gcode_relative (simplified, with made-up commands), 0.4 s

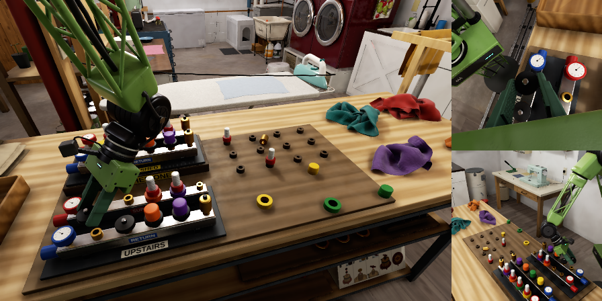R 466 226 983, -60 28 -75, 43 90 0, 39. Base. Camera 272 -137 1367, 76 27 -59, 33 -94 0

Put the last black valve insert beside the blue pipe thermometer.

G91 G1 X-1.6 Y1.1 Z-20.0 A-0.2 B0.3 C0.2 S29.5
